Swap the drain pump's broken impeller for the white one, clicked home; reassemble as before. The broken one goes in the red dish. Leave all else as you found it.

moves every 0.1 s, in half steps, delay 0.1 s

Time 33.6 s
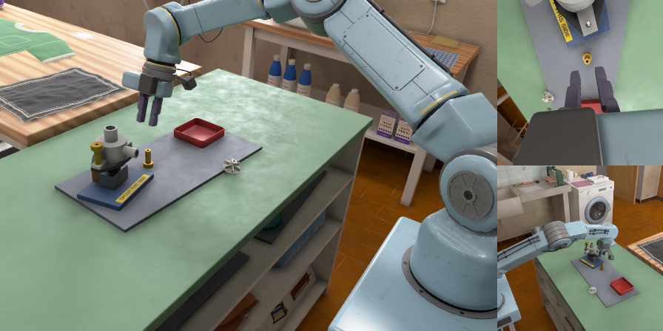C532 R456620477484594470412500548021e536544462

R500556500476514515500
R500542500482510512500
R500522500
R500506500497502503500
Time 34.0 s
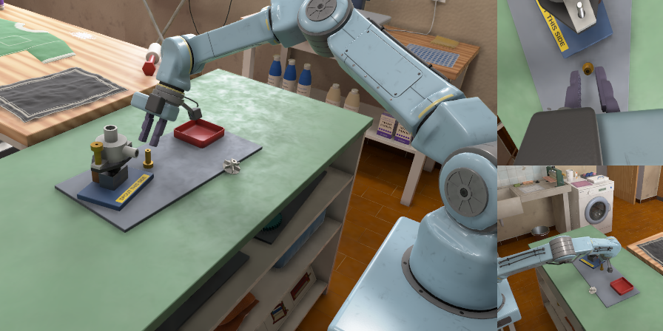C532 R456630477472586458417500555021e541555471

R499500498
hold
hold
hold
R500504500
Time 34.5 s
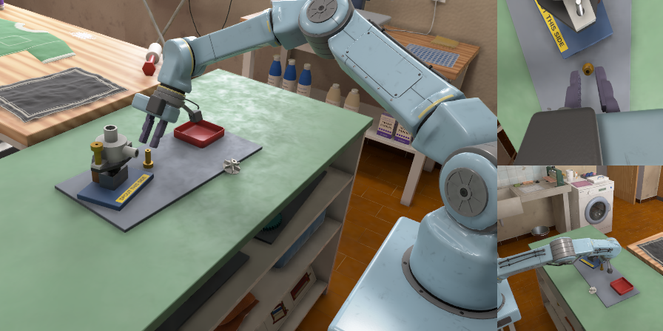C532 R456631477471586457417500556021e541556471

R500516500
R500530500
R500530500
R498522501
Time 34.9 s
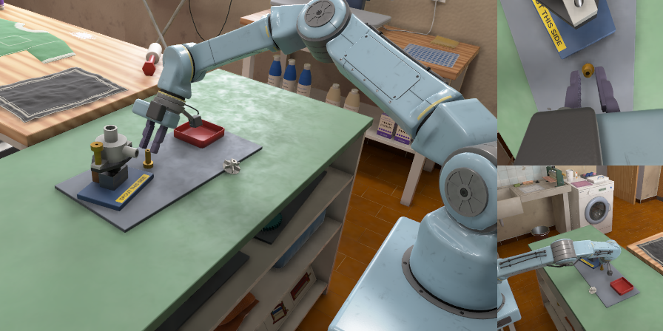C532 R456634477471586457417500556021e541558472

R497516503
R495516504
hold
hold
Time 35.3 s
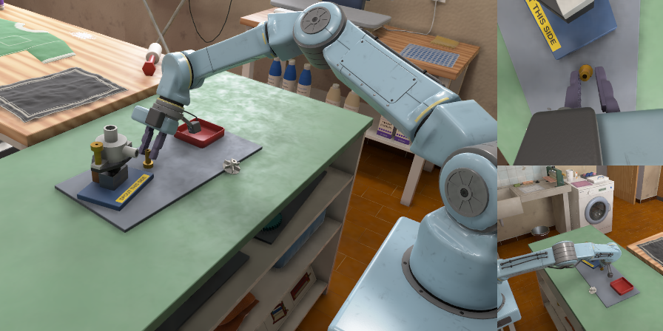C532 R455639477471586457417500556021e540561472

hold
hold
R500500500500500500479
hold
hold
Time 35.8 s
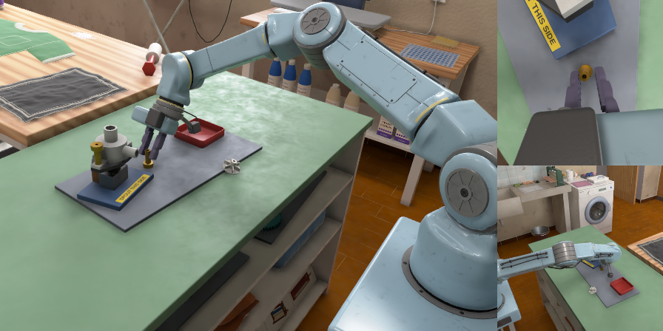C532 R455639477471586457417500556018e540561472

hold
hold
hold
hold
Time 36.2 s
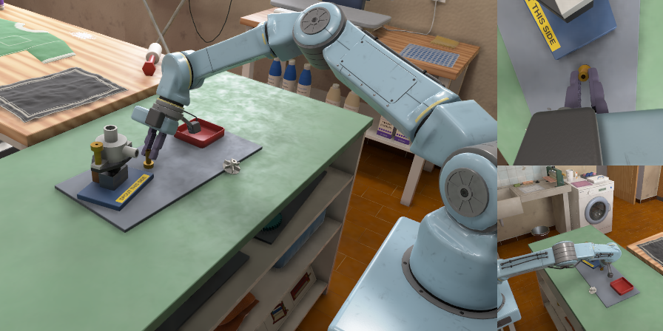C532 R455639477471586457417500556012e540562472

hold
R500498500
R500478500502500499500
R503458500505500496500
R507446496515500490500
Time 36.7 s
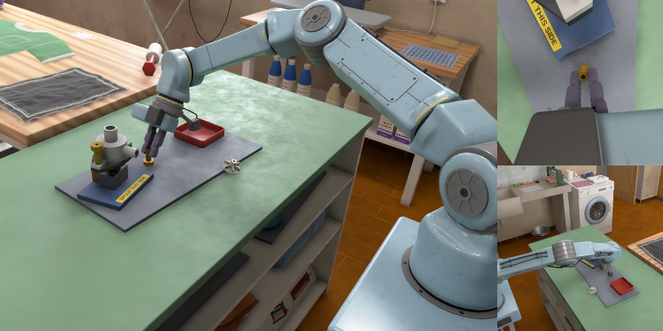C532 R455636477472586458417500556012e540560472

R512444493525500483500
R519446485530498480500
R525452480532498479500e492416452
R533456473531500478500
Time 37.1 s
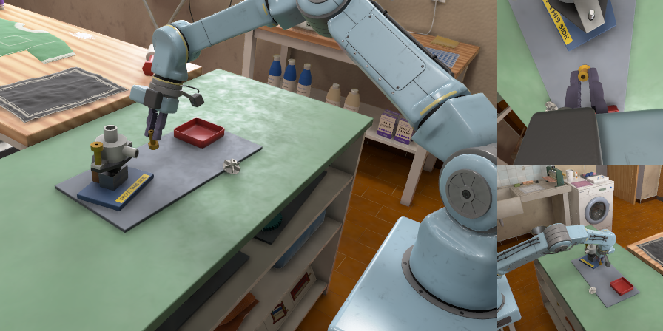C532 R459624475483595475417500555012e538544465

R534462469531500478500
R536466465531498478500
R539472463531498478500
R542478460532500479500
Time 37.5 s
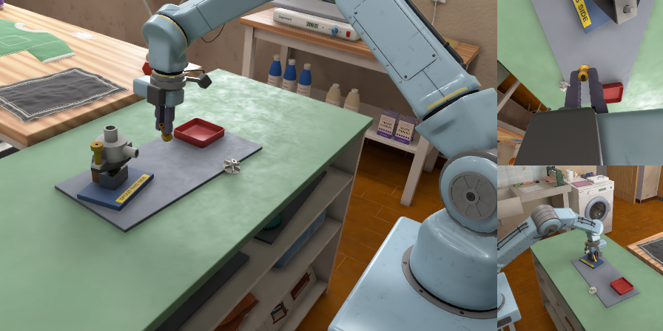C532 R465617469497600495416500555012e536527452

R543486457532500479500
R543494457529500479500
R541502459529500479500
R541512462531498478500
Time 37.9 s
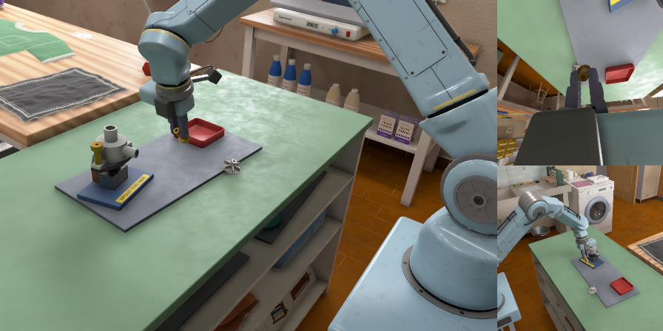C532 R476614460513597521416500555012e533516437

R540522460531498478500
R535532464532500479500
R531540472532500479500
R527548476531500478500
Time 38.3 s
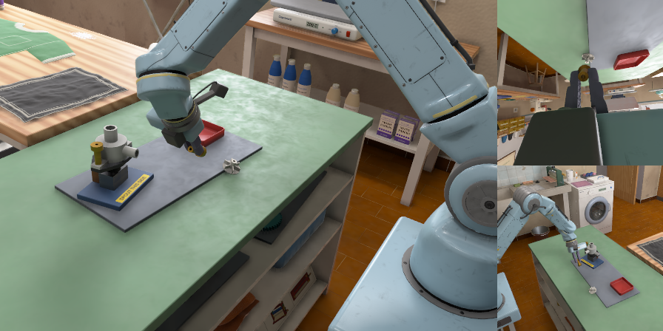C532 R484619452527586543416499554012e526514424

R520550481531498478500
R517554486532498479500e436560459
R514554491532500479500e437568464
R511554494532500479500
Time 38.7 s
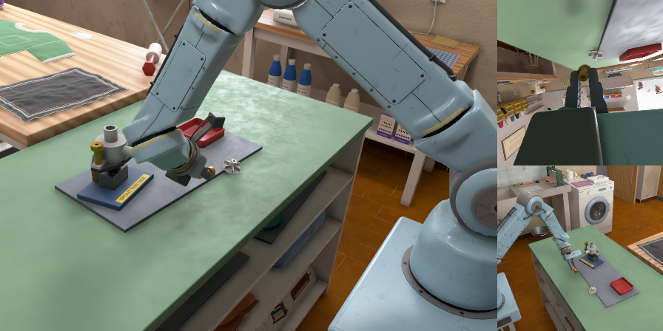C532 R489631448539568562416500554012e513524414

R506554495530500480500
R504548499525498483500
R503536500518498488500
R501526502511500494500
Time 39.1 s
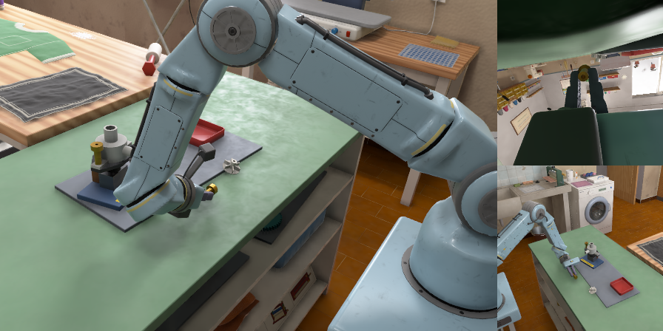C532 R490641448547548574416500554012e500541405

R500518500
hold
hold
R500500500
hold
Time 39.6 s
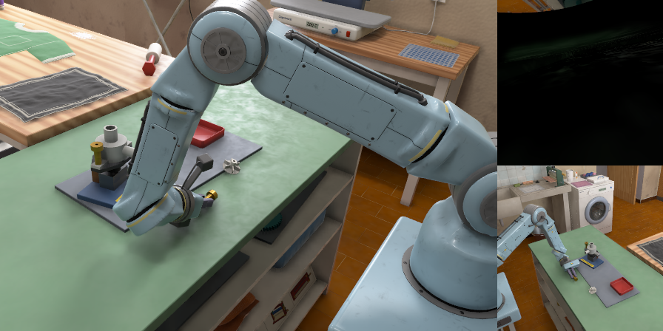C532 R490644448548545575416500554012e498546403

hold
R500502500
R500506500
R500506500
R500500500
hold
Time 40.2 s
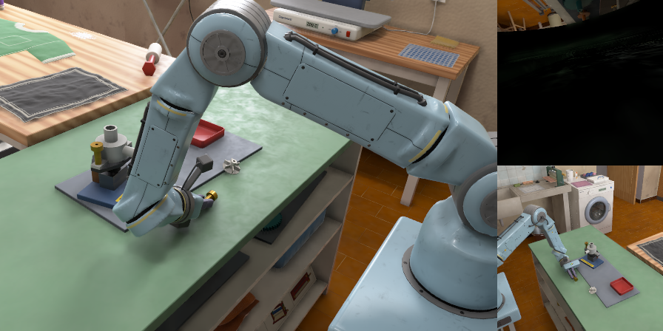C532 R490645448548545575416500554012e497547403

hold
hold
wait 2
R500500500500500500519
hold
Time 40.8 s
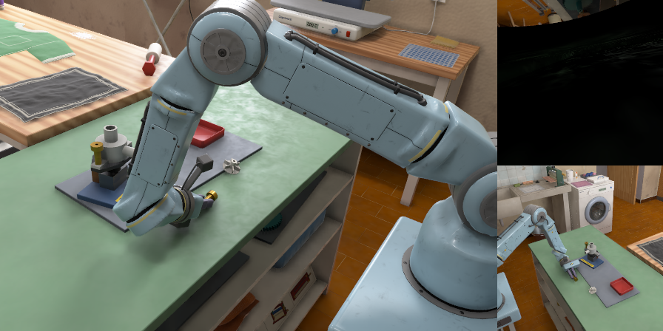C532 R490645448548545575416500554012e498547404

hold
hold
hold
R502498499
R503494497
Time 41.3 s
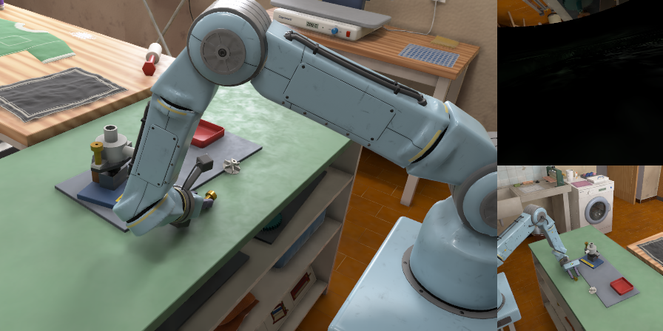C532 R490645448548545575416500554031e498547404

R503480497497500503500
R500462497489500506500
R499450498480500514500
R499448498473500517500
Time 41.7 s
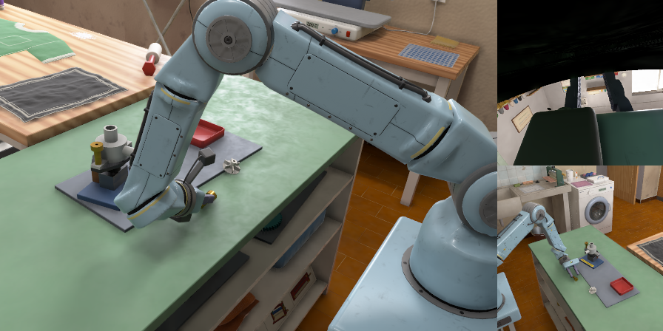C532 R490642448547547574416500554031e500541404

R502446499470500520500
R500444500468500521500
R500444500466500522500
R500444500466500522500
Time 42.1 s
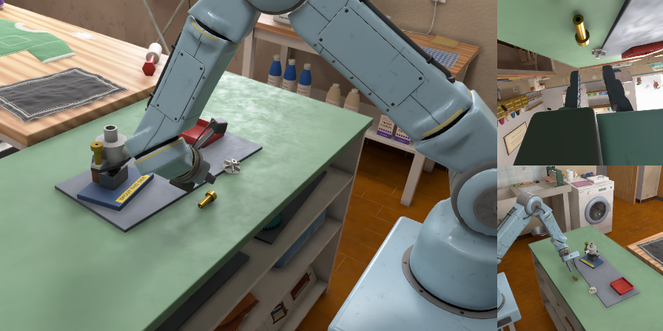C532 R490629447538570561415500553031e513523412

R503444500468502521500
R504446502468502521500
R507446505468500521500
R508446509468500521500
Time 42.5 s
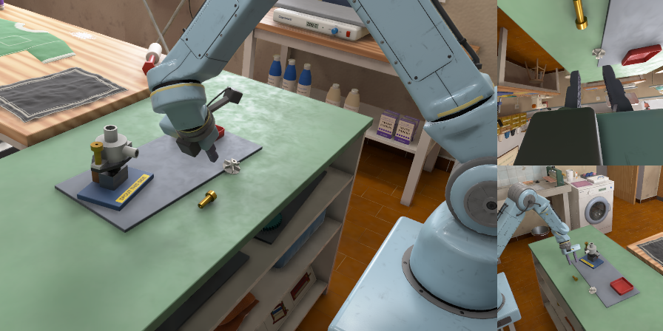C532 R491617447526587541416500554031e530509420

R510460512471500518500
R514480517474500516500
R514514514474500516500
R512542511473500517500
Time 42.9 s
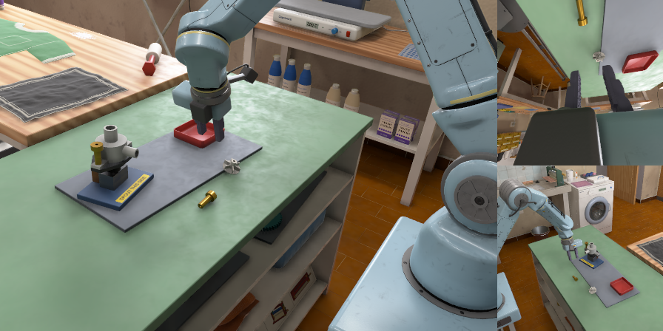C532 R493608449514596523415500553031e545502427

R508556506470500520500
R504560502468502521500
R503562500466502522500
R502562499466500522500e538562598
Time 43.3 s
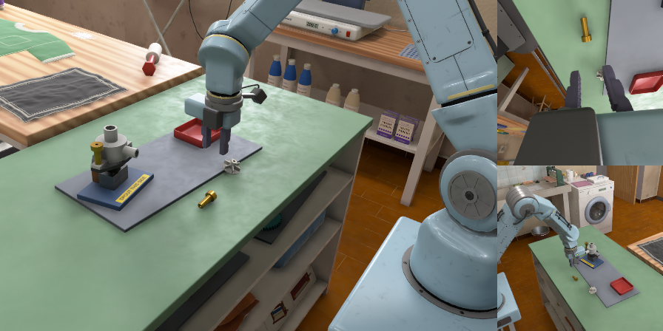C532 R495617451501600502415500553031e550507441

R500560497468500521500e542572600
R497558497470500520500e542580592
R497550497473500517500e539576576
R499536498479500515500e533560556
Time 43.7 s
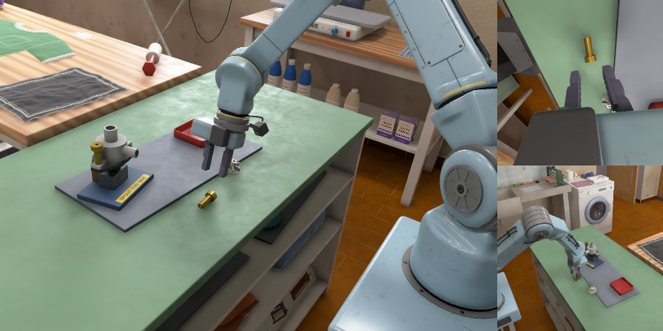C532 R495631451484596475416500554031e558522462

R499518498e518534529
R500506500497500503500e506512511
hold
hold
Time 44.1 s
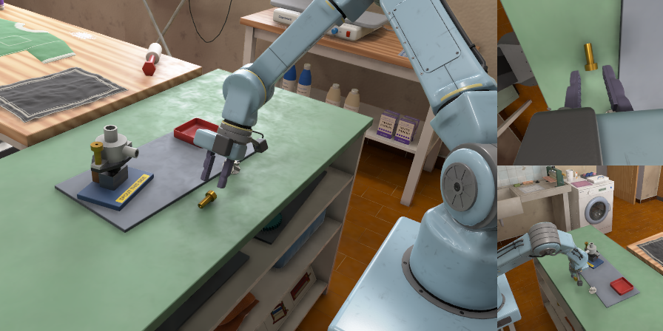C532 R494636451478591466416500554031e563530469

hold
hold
R499504498
R497508500
R497522500499498498500
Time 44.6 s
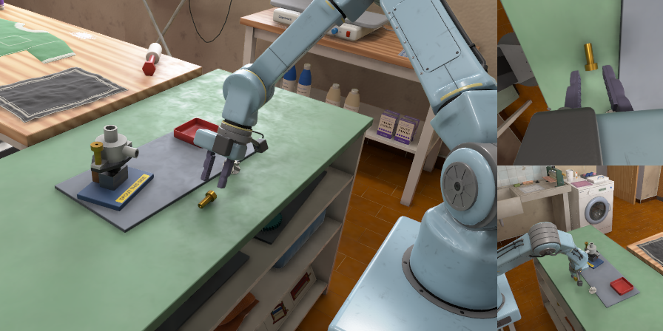C532 R494636451478591466416500554031e563531469

R500532500
R500532500
R500524500
R497516500
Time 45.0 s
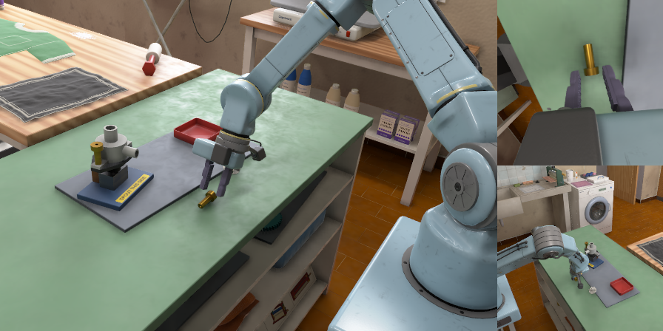C532 R494642451479591465415501553031e560535471

R496514501
R497508503
hold
hold
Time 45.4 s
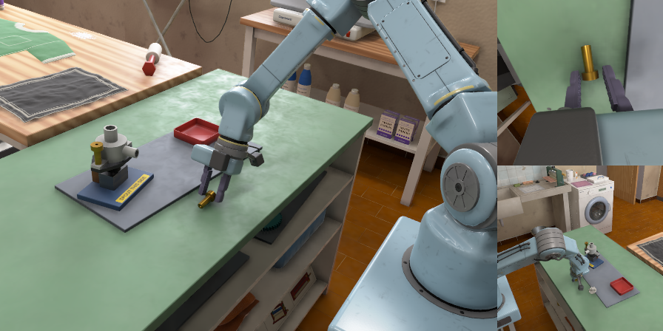C532 R493645451479591465415501553031e559537472

hold
R500500500500500500469
hold
hold
hold
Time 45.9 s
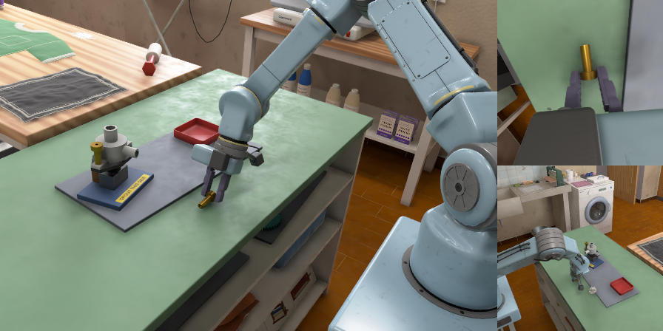C532 R493645451479591465415501553022e559537472

hold
hold
R500488500
R500468500
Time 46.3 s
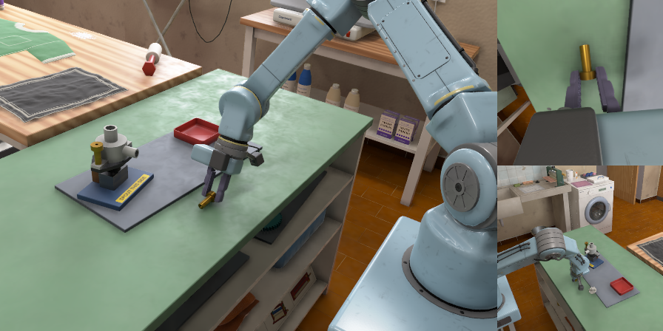C532 R493645451479591465415501553021e559537472

R500456500506500498500
R501458502515500490500
R501466502523500484500
R501472502529500482500
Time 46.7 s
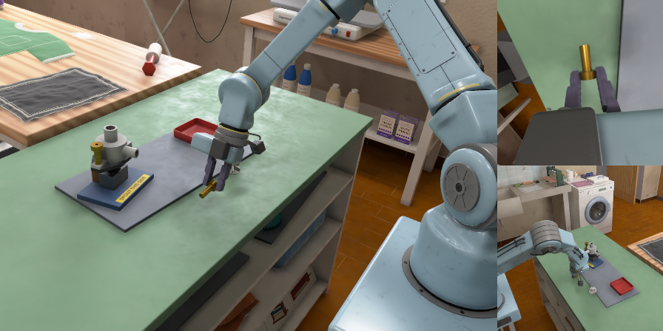C532 R494637451482594470415500553021e558529467

R500476500530500480500
R499476498532500479500
R496480495532500479500
R494482492530500480500
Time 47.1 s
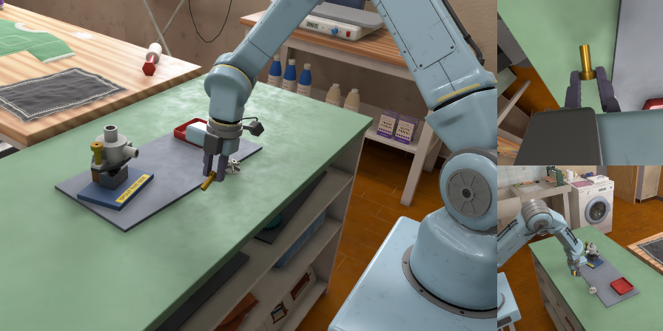C532 R494632451496600492415501553021e546516450

R492484491530500480500
R494488489529500482500
R491494486529500482500
R491500486529500479500
